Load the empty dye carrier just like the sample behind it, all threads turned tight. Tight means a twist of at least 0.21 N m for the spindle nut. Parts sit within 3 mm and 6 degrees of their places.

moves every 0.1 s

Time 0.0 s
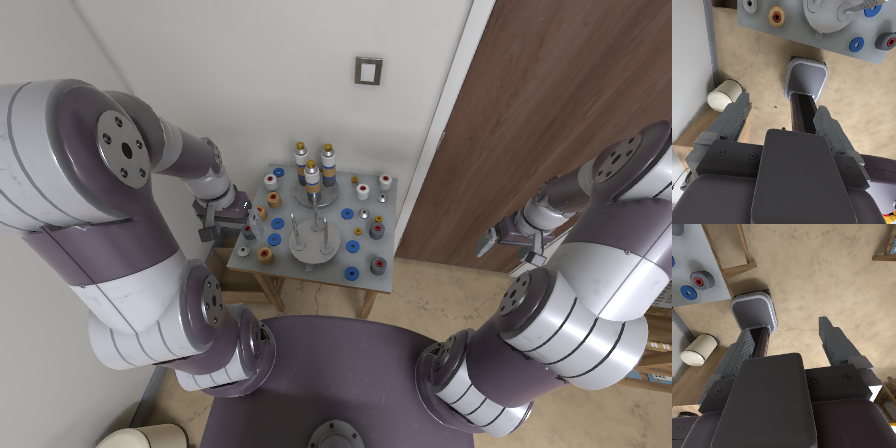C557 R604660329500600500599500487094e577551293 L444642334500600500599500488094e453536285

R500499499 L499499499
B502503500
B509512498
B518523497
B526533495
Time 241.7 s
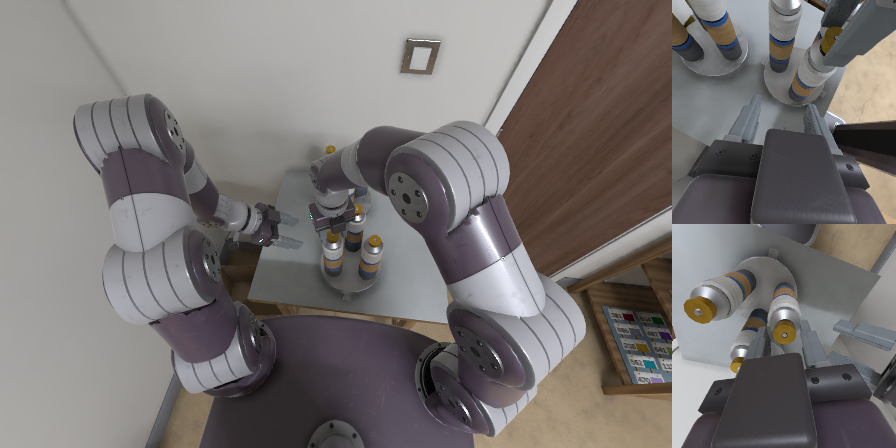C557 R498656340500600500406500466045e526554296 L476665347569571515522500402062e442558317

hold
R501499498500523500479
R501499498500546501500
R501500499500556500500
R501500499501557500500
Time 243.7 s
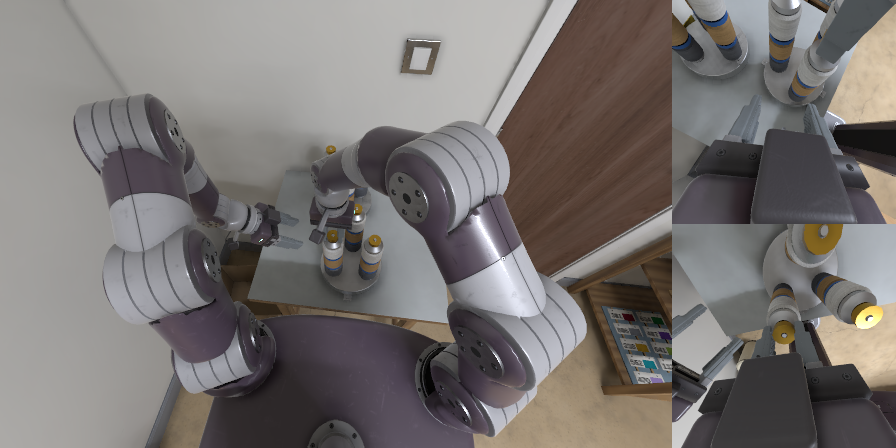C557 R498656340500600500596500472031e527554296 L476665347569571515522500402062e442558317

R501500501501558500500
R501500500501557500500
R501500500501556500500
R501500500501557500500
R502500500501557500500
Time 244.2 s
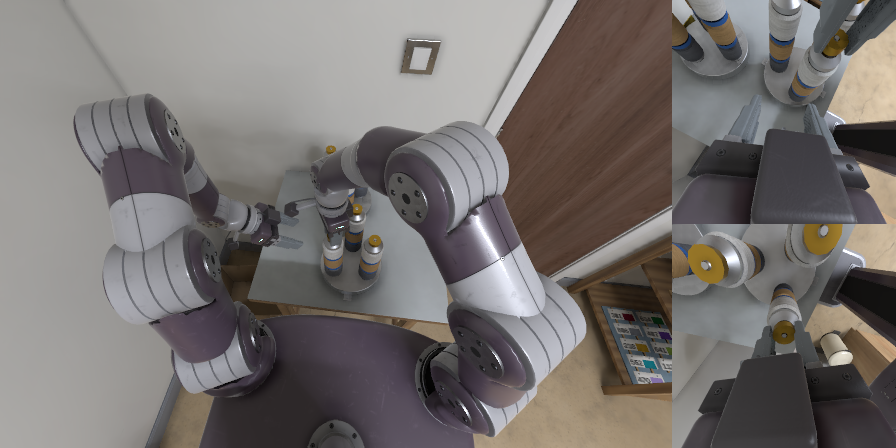C557 R498656340500600499524499403031e526554296 L476665347569571515522500402062e442558317

R502500500501557500500
R502500500501557500500
R502500500501557500500
R502500500501553500500
R502500499501534499500
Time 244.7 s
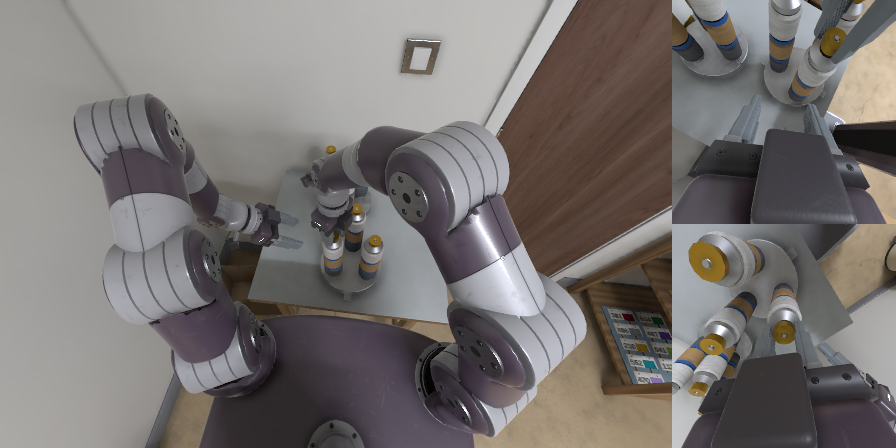C557 R498656340499600499432499427031e527554296 L476665347569571515522500402062e442558317

hold
hold
hold
R502500499501477500514
R502500499500454500500
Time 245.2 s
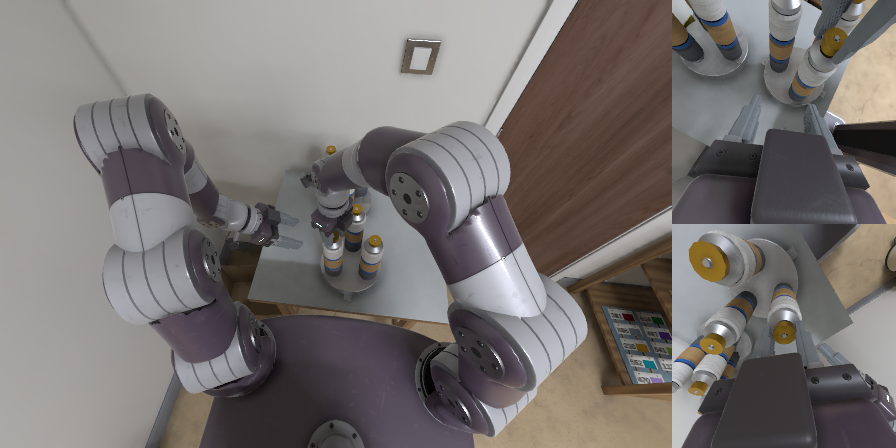C557 R499657340499600500446499416044e527554296 L476665347569571515522500402062e442558317

R502499499500443499500
R500499500500443499500
R500499499500443500500
R501499498500443500500
R501499499500443500500
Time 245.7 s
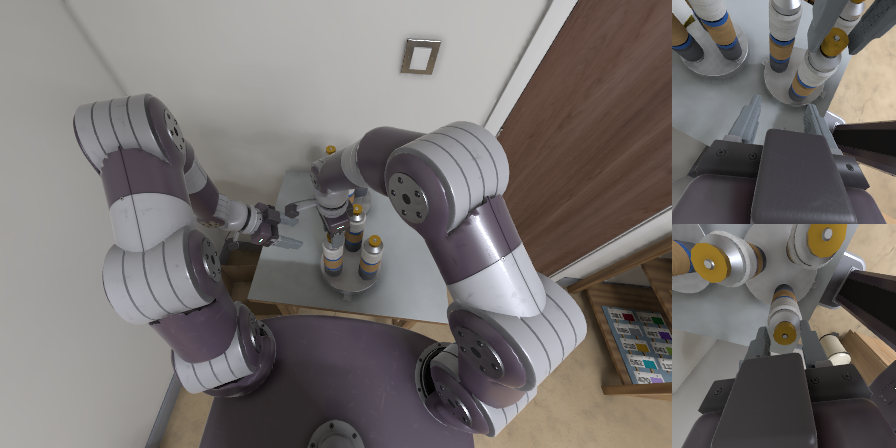C557 R498656340500600500546500411045e526554296 L476665347569571515522500402062e442558316

R501499499500444500500
R501499499499444500500
R501499499499444500500
R501500499500443500500
R501500499500443500500
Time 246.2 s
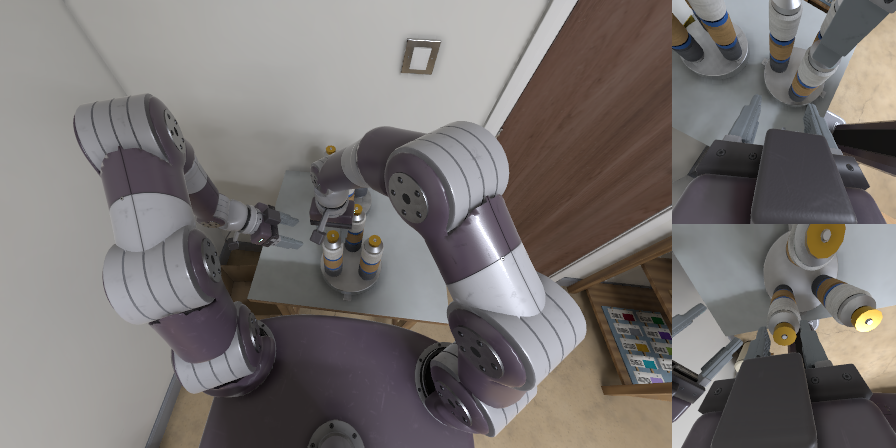C557 R498657340500600500600500495045e526554296 L476665347569571515522500402062e442558316

R501499498500444500500
R501499499500443500500
R501499499500444500500
R501499499499443500500
R501499499499444499500
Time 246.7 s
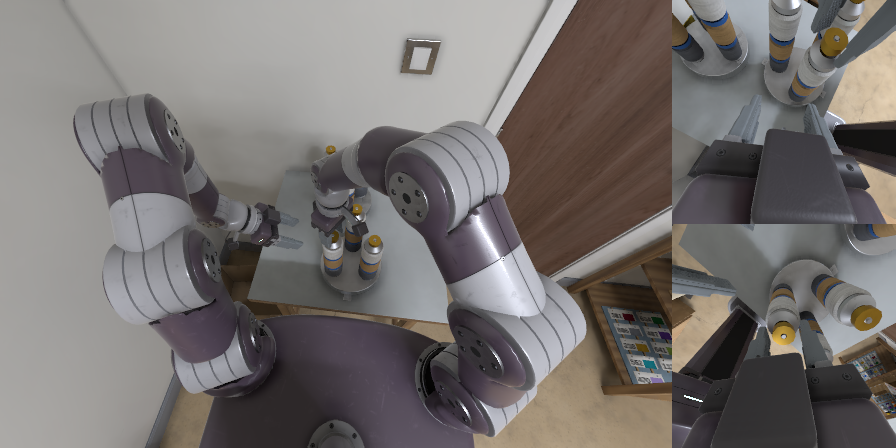C557 R498656340500600499555501584045e527554296 L476665347569571515522500402062e442558317

R501499499500443500500
R501499498500443500500
R501499498500443500500
R501500499500444500500
R501500499500444500500
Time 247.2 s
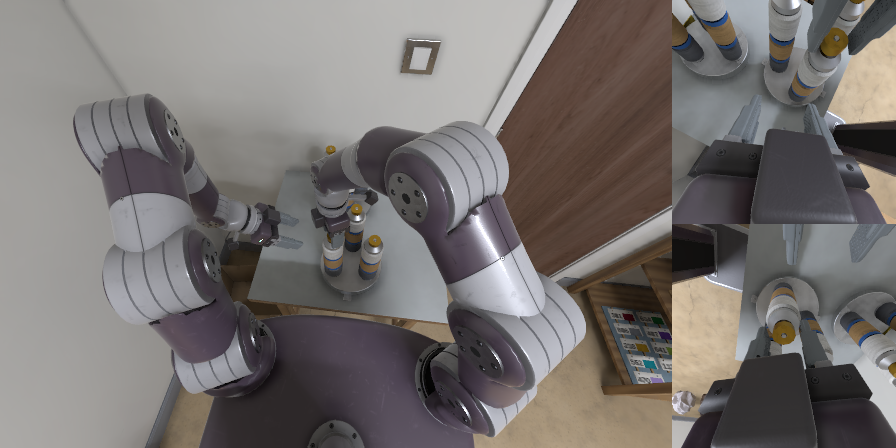C557 R498657340500600500455500589045e526554296 L476665347569571515522500402062e442558317

R501499499500444500500
R500499499500444500500
R501499499500444500500
R501499499500443500500
R501499499500443500500
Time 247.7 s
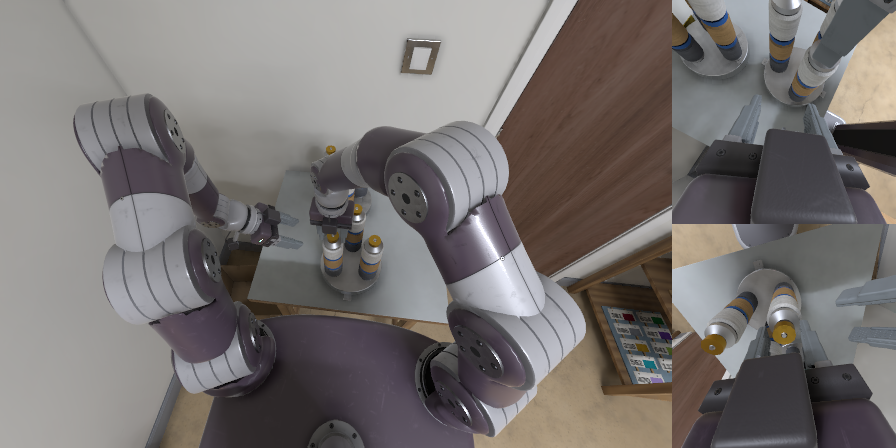C557 R498656340500600500400500506045e526554296 L476665347569571515522500402062e442558317

R501499499500448500500
R501499499500467500500
R501499499500487500500
hold
hold
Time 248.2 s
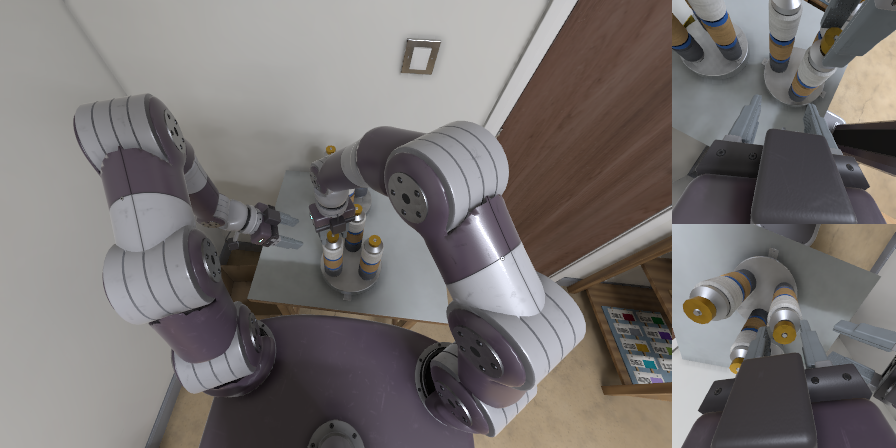C557 R498656340500600500406500466045e526554296 L476665347569571515522500402062e442558317

R501500499500524500479
R501500499500547501500
R501499499501557501500
R501499499501557500500
R501499499500556500500
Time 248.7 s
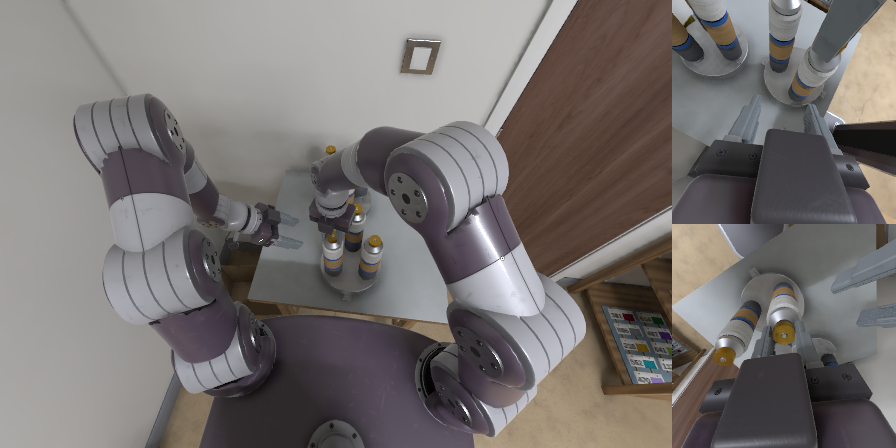C557 R498657340500600500413500549031e526554296 L476665347569571515522500402062e442558317

R501499499500556500500
R500499499501557500490
R500499499501557500500
R500499499501557500500
R500499499501557501500
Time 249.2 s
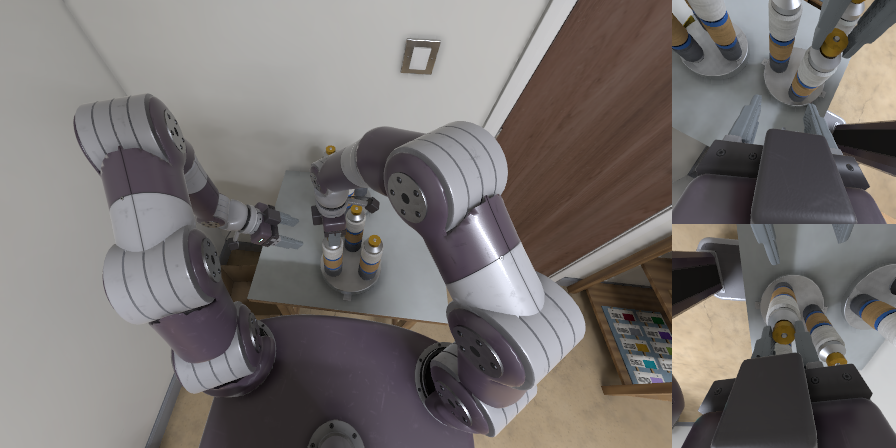C557 R498657340500600499498501600031e526554296 L476665347569571515522500402062e442558317

R500499500501557500500
R500499500501557500500
R500499500501557500500
R500499500501556500500
R500499500502556500500
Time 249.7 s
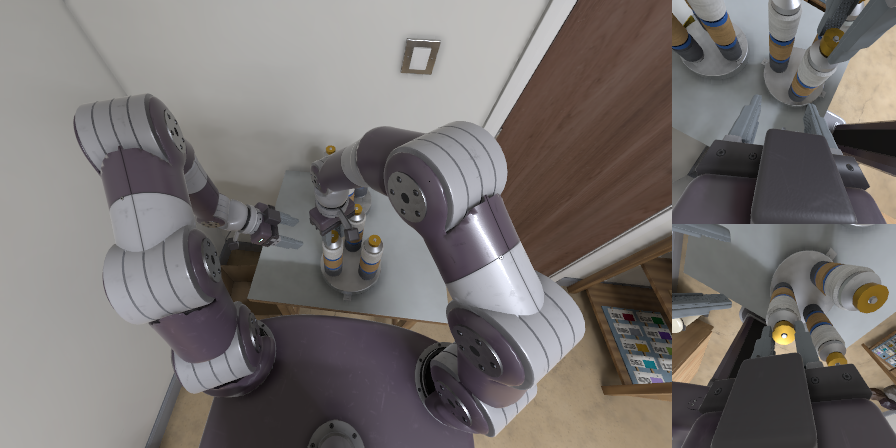C557 R498657340500600499586501552031e526554297 L476665347569571515522500402062e442558317

R500499501502556500500
R501499501501557500500
R501499501501557500500
R501499501501556500500
R501499501501557499500
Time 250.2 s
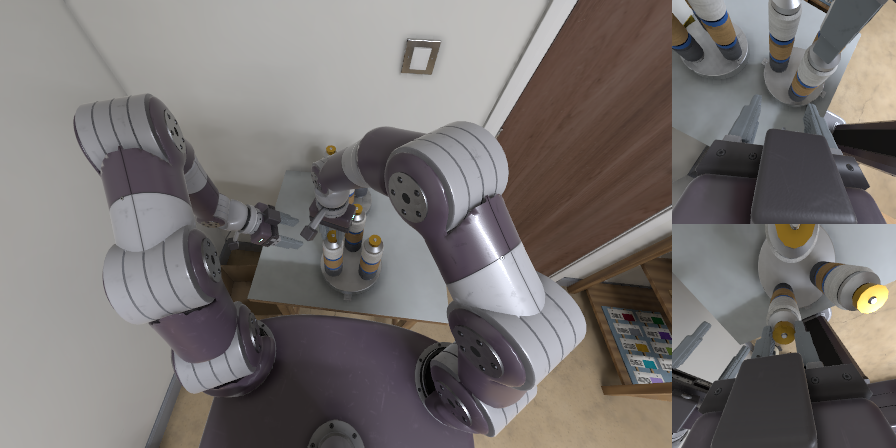C557 R498657340499600499588500452031e527554296 L476665347569571515522500402062e442558317

R501499501501556499500
R502499501501556500500
R502499500501557500500
R502499500501558500500
R502499500501557500500
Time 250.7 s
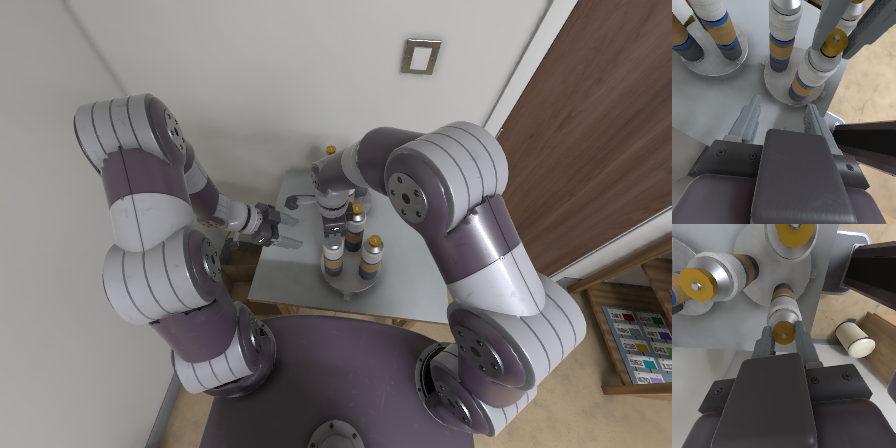C557 R498657340500600499502499400031e527554296 L476665347569571515522500402062e442558317

R502499500501556500500
R502499500501556499500
R502499500501553499500
R502499499501534499500
hold
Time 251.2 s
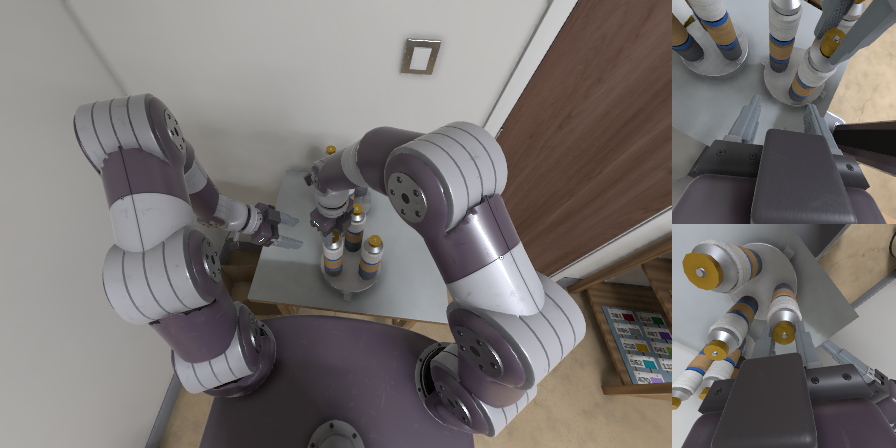C557 R498657340500600499429499430031e527554296 L476665347569571515522500402062e442558317

R502499499501502500500
hold
hold
R502499499500476499513
R502499499500453499500
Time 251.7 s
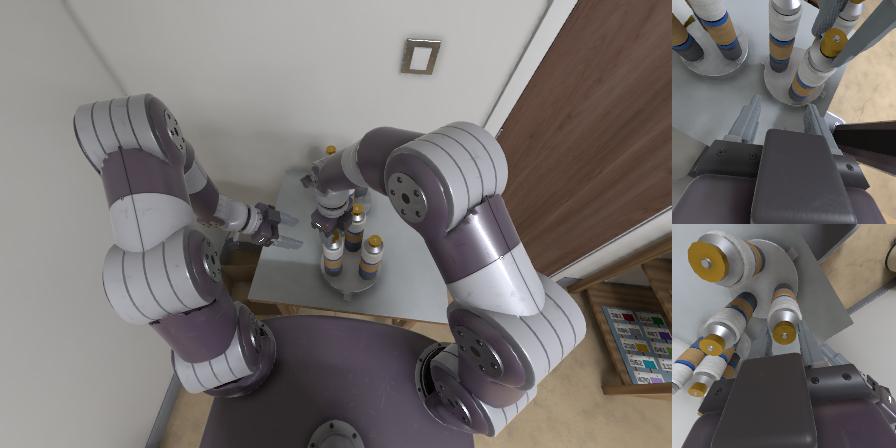C557 R499657340500600499446499416044e527554296 L476665347569571515522500402062e442558317

R501499499500443500500
R501499499500443500500
R501499499500443500500
R501499499500443500500
R501499499500444500500
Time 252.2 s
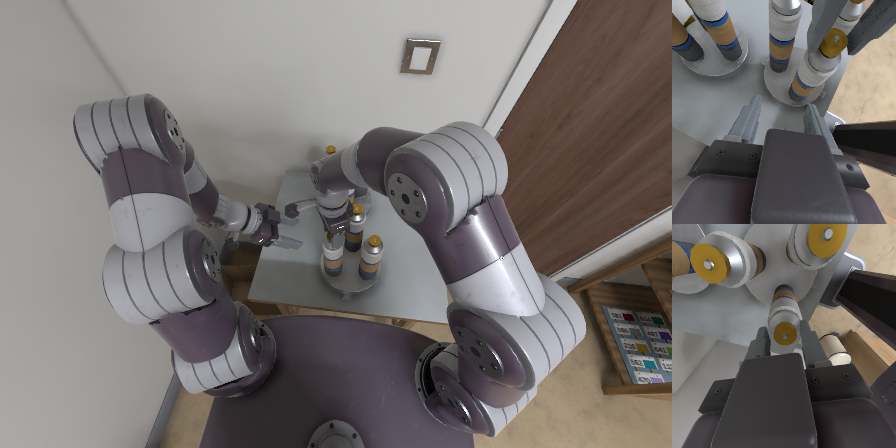C557 R498657340500600500546500411044e526554296 L476665347569571515522500402062e442558317

R501500499500444500500
R501500498499444500500
R501499498499443500500
R501499499500443500500
R501499499500443500500
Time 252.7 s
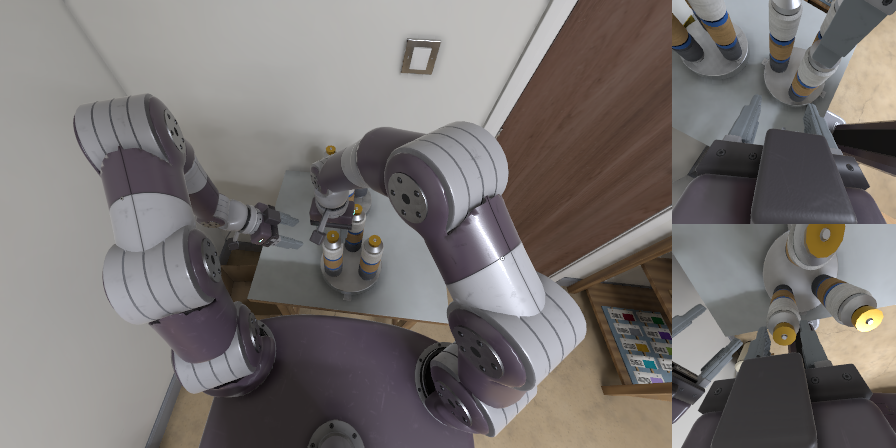C557 R498657340500600500600500495044e526554296 L476665347569571515522500402062e442558316

R501499499500443500500
R501499499500443500500
R501499499499444500500
R501499499499444500500
R500500499500443500500
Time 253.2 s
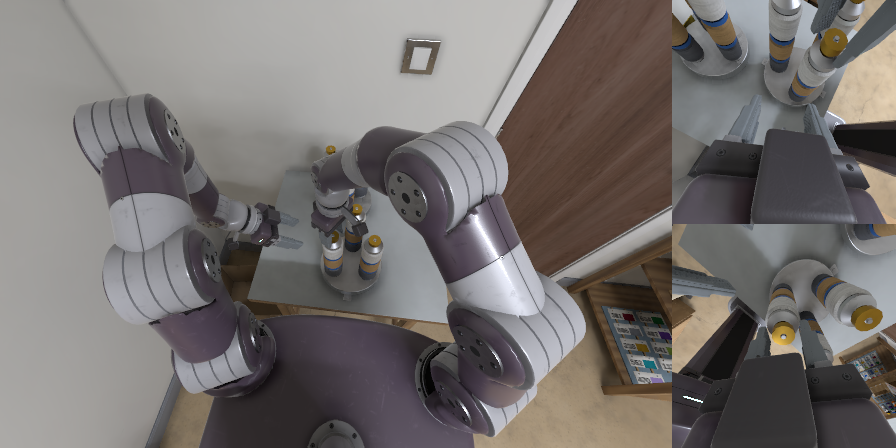C557 R498657340500600500555501584044e526554296 L476665347569571515522500402062e442558317

R501500499500443500500
R501499498500443500500
R501499499500443500500
R501499499500444500500
R501499499500444500500
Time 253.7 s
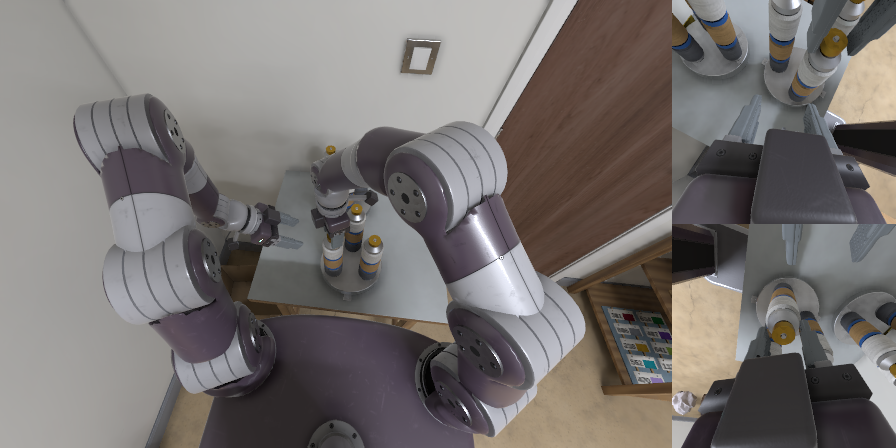C557 R498657340500600500455500589044e526554296 L476665347569571515522500402062e442558317

R501499499500443500500
R501499499500444500500
R501499499500444500500
R501499499500443500500
R501499498500443500500
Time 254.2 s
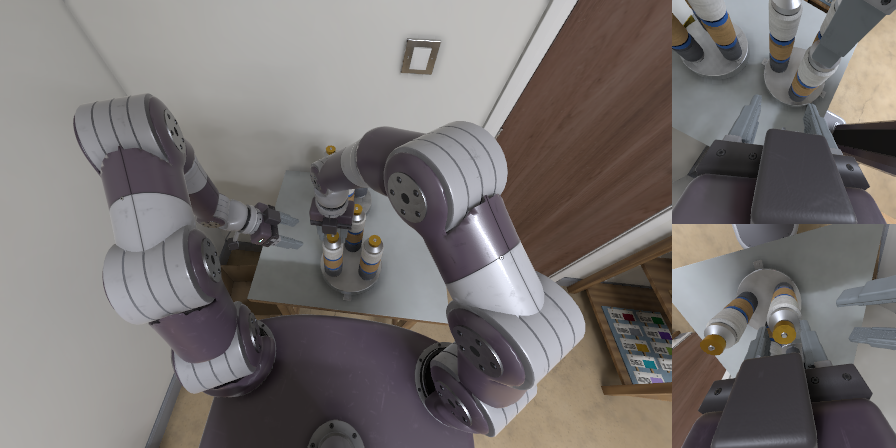C557 R498657340500600500400500506044e526554296 L476665347569571515522500402062e442558317

R501499498500447500500
R501499499500466500500
hold
hold
hold
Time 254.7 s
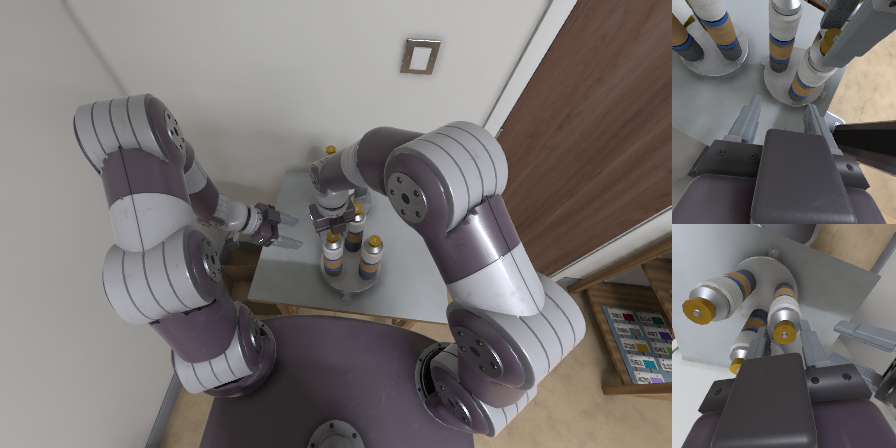C557 R498657340500600500406500466044e526554296 L476665347569571515522500402062e442558317

R501500499500521500480
R501500499500543500500
R500499499501552501500
R500499499501552501500
R501499498500551500500
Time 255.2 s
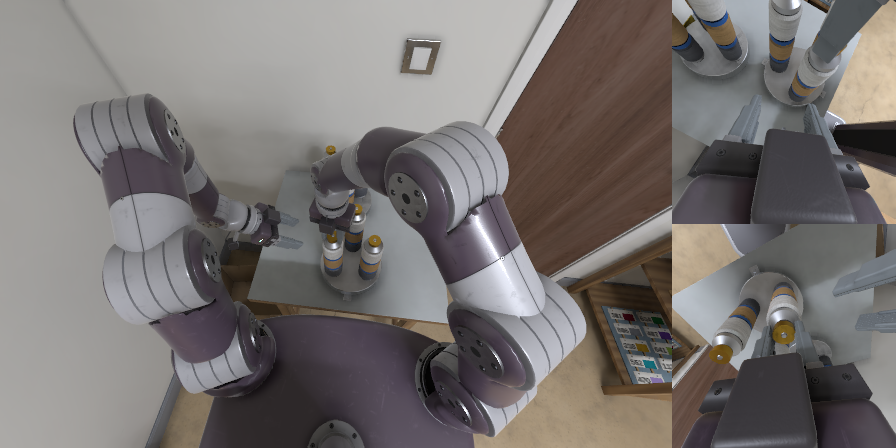C557 R498657340500600500410500543031e526554296 L476665347569571515522500402062e442558317

R501500498500551500500
R500500498500552500500
R500500499500553500492
R500500499500553500500
R500500499500552500500
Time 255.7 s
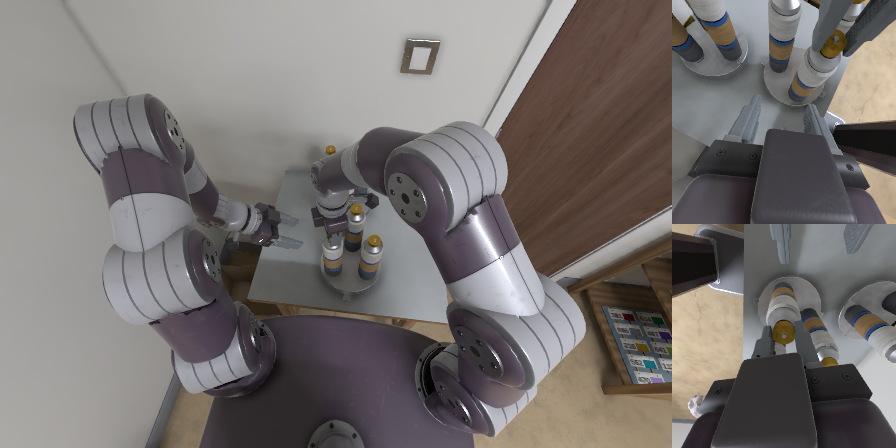C557 R498657340500600500483500599031e526554296 L476665347569571515522500402062e441558317

R500500499501552500500
R500500500501552500500
R500500500501552500500
R500500500501553501500
R500500500501553501500
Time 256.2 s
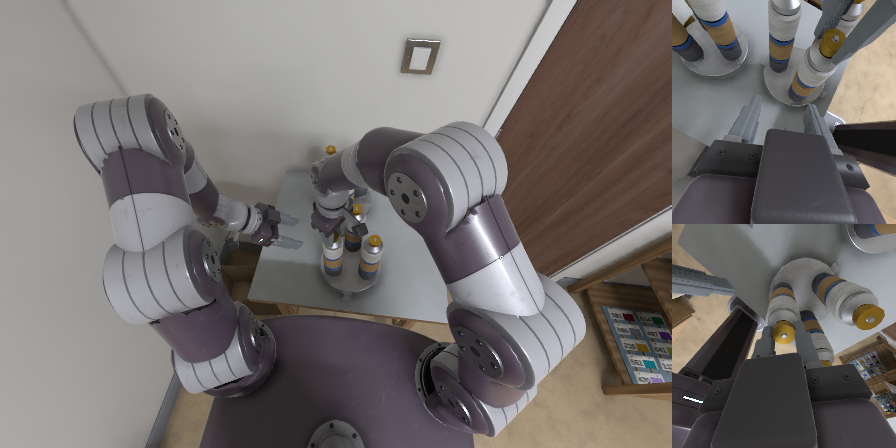C557 R499657340500600500571500570031e526554296 L476665347569571515522500402062e442558317

R500500501501552500500
R500500501501552500500
R500500501501552500500
R501500501501553500500
R501500501501552500500
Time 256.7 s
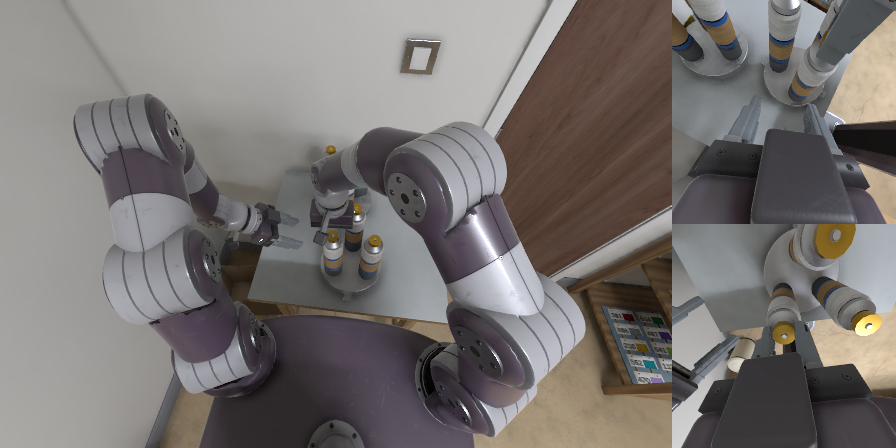C557 R498657340500600499598500482031e526554297 L476665347569571515522500402062e442558317

R501500501501552500500
R501500501501550500500
R501500501501543500500
R502500501501533500500
R502499501501528500500
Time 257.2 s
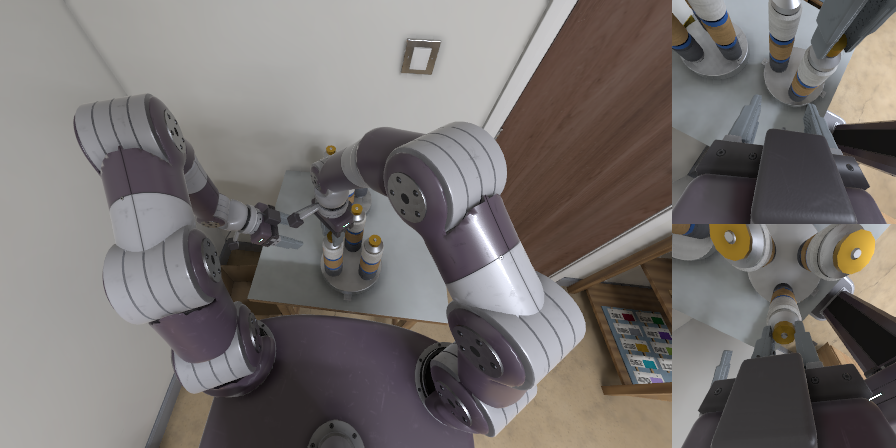C557 R498657340500600499558500419031e527554297 L476665347569571515522500402062e442558317

R502499501501528500500
R502499500501528500500
R502499500501527499500
R502499500501527499500
R502499500501527500500
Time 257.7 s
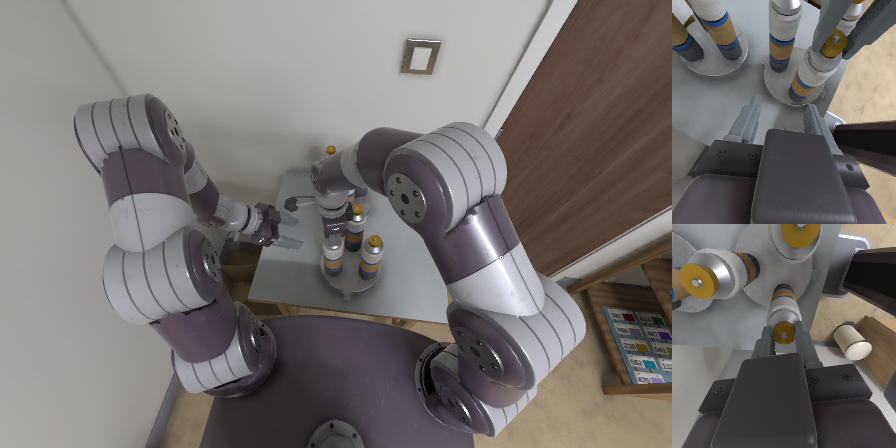C557 R498657340500600500511500401031e526554296 L476665347569571515522500402062e442558317

R502499500501528500500
R502499500501528500500
R501499499500499500500
R500499499
hold
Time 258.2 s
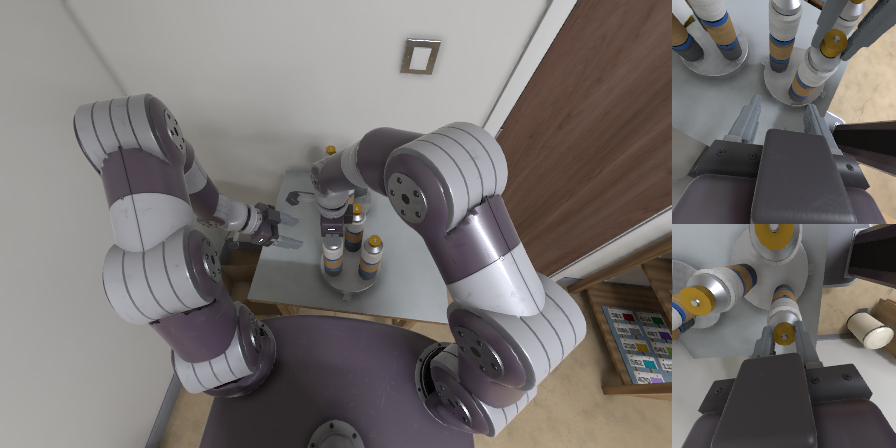C557 R499657340500600500497500400031e526554296 L476665347569571515522500402062e442558317

hold
hold
R501499499500502500500
R501499499500503500500
hold
hold
